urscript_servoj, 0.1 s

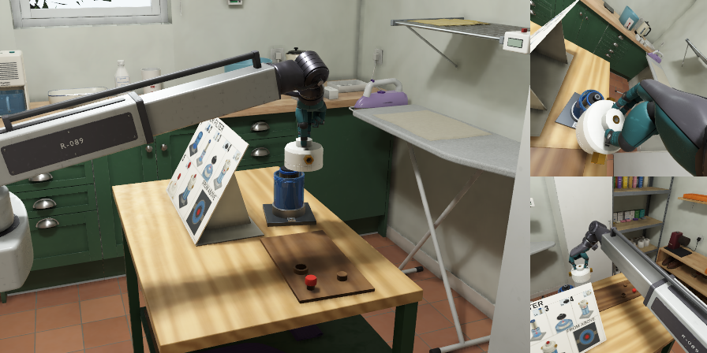R joints 3 100 283 32 -82 -61, 844 63 263, 0 0 -100, 52 86 0, 35, tips 15 19 122, 24 69 123, 6 68 123, -8 29 64, -17 31 57. Torso joints 677. Base. Camera 113 -1201 690, 41 84 -34, 90 -44 0
servoj([0.0531, 1.7510, 0.283, 0.5650, -1.4325, -1.0716])
rq_move(160)
set_thumb([0.015, 0.019, 0.122])
set_index([0.024, 0.069, 0.123])
set_middle([0.006, 0.068, 0.123])
set_ring([-0.008, 0.029, 0.064])
set_little([-0.017, 0.031, 0.057])
set_torso([0.677])
set_base([0.000, 0.000, 0.0000])

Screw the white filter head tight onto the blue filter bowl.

servoj([-0.0150, 1.7664, 0.295, 0.5414, -1.3990, -0.9792])
rq_move(200)
set_thumb([0.017, 0.040, 0.116])
set_index([0.023, 0.059, 0.121])
set_middle([0.005, 0.057, 0.119])
set_ring([-0.008, 0.029, 0.063])
set_little([-0.016, 0.031, 0.058])
set_base([0.000, 0.000, -0.0002])
